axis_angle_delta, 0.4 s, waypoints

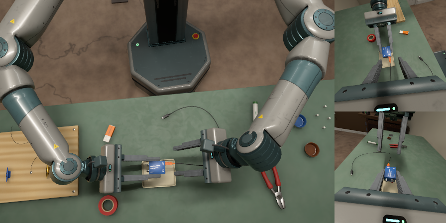R 762 -159 944, 11 85 -52, 99 -11 2, 39. L 754 -85 993, -4 -61 -79, -99 11 -3, 60. Camera 782 -118 1692, -25 3 -97, 15 99 -1

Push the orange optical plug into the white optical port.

right position: 1.7 -0.8 -4.7; rotation: 0.86 0.32 0.39 2.3; gripper: 2.9
left position: -0.2 0.8 1.6; rotation: -0.44 0.53 -0.72 0.1
